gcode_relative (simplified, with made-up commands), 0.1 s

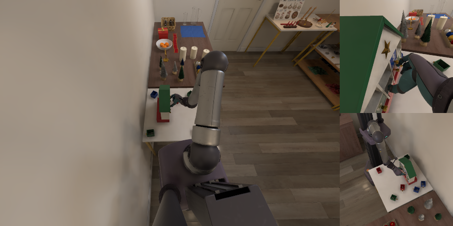R 553 33 148, 11 63 -77, 99 -16 0, 43, tips 15 7 124, 15 87 125, 7 43 74, -10 40 66, -21 40 59. Base. Camera 8 141 935, 49 -9 -87, -19 -98 0

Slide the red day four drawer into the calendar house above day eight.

G91 G1 X-3.6 Y-4.9 Z1.3 A0.0 B0.0 C0.0 S43.6
